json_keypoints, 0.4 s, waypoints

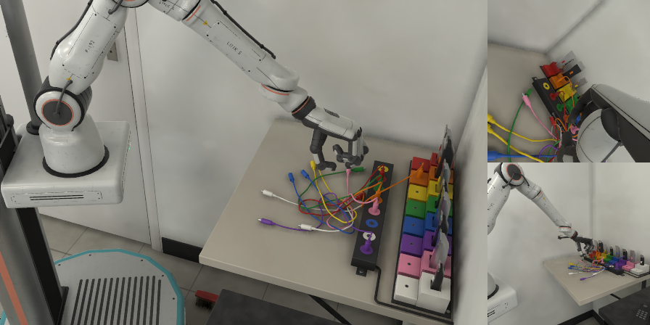R 756 -92 93, 14 -29 -95, 98 -8 17, 9, tips 24 45 155, 25 88 157, 9 62 105, -14 57 94, -30 55 84. Base. Camera 392 -1119 919, 8 79 -61, 100 -9 2
{"arm": {"points": [739.2, -57.8, 206.7, 742.2, -91.4, 90.7, 770.2, -93.5, 95.5], "thumb": [24.2, 45.3, 154.8], "index": [25.0, 88.3, 156.7], "middle": [9.2, 61.9, 105.3], "ring": [-13.9, 57.2, 93.8], "little": [-30.0, 55.2, 84.5]}, "base": [0.0, 0.0, 0.000]}

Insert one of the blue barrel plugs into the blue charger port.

{"arm": {"points": [666.8, -66.7, 199.1, 668.6, -41.4, 80.9, 696.8, -43.9, 84.3], "thumb": [24.2, 45.1, 154.9], "index": [24.5, 88.1, 157.2], "middle": [9.2, 61.9, 105.4], "ring": [-13.9, 57.2, 93.9], "little": [-29.5, 55.3, 84.5]}}
